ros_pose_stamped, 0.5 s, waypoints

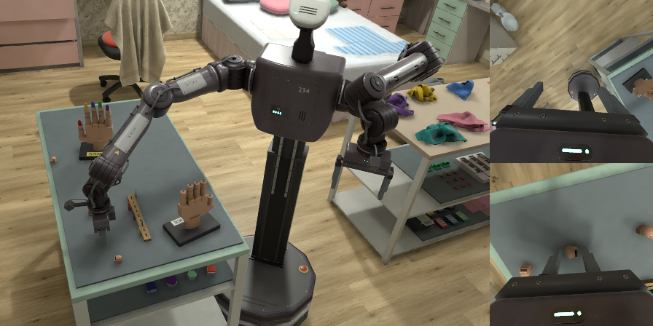R 571 -490 871, 0 0 -100, -83 -56 0, 40. L 527 244 1266, 0 0 -100, 0 -100 0, 110. Base. Camera 1496 127 1978, -79 -15 -59, -26 96 10
right_pose: {position: {x: 0.5713, y: -0.4896, z: 0.8707}, orientation: {x: -0.882, y: 0.472, z: 0.000, w: 0.000}}
right_gripper: {position: 0.0400}
left_pose: {position: {x: 0.5269, y: 0.2437, z: 1.2660}, orientation: {x: -1.000, y: 0.000, z: 0.001, w: 0.000}}
left_gripper: {position: 0.1100}
base: {forward: 0.0000, left: 0.0000, turn_left: 0.000}

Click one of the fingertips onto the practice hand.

right_pose: {position: {x: 0.5710, y: -0.4897, z: 0.8659}, orientation: {x: -0.885, y: 0.465, z: 0.000, w: 0.000}}
right_gripper: {position: 0.0000}
left_pose: {position: {x: 0.5263, y: 0.2441, z: 1.2664}, orientation: {x: -1.000, y: 0.000, z: 0.000, w: 0.000}}
base: {forward: 0.0002, left: 0.0000, turn_left: 0.000}
